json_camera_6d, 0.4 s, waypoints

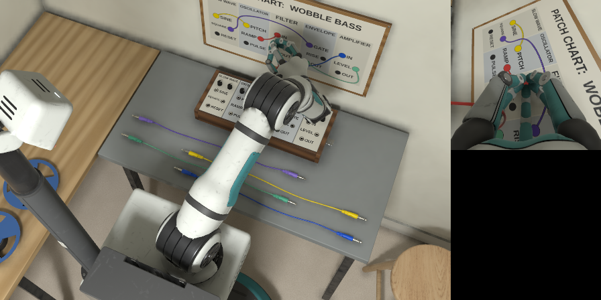R 155 -317 1600, -40 -79 46, 86 -50 -11, 9, tips 0 -12 147, 12 -4 147, 8 10 147, -7 10 146, -12 -3 147. Base. Camera 2347, -3 -48 -88
{"arm": {"position": [0.155, -0.317, 1.600], "rotation": [-0.315, -0.351, -0.882, 0.861, -0.497, -0.109], "gripper": 0.009, "thumb": [0.000, -0.012, 0.147], "index": [0.012, -0.004, 0.147], "middle": [0.008, 0.010, 0.147], "ring": [-0.007, 0.010, 0.146], "little": [-0.012, -0.003, 0.147]}, "base": [0.000, 0.000, 0.000]}

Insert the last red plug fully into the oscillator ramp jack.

{"arm": {"position": [0.169, -0.293, 1.610], "rotation": [-0.348, -0.412, -0.842, 0.895, -0.414, -0.167], "gripper": 0.008, "thumb": [0.000, -0.012, 0.146], "index": [0.012, -0.003, 0.146], "middle": [0.007, 0.009, 0.146], "ring": [-0.007, 0.010, 0.146], "little": [-0.006, 0.000, 0.143]}, "base": [0.000, 0.000, 0.000]}
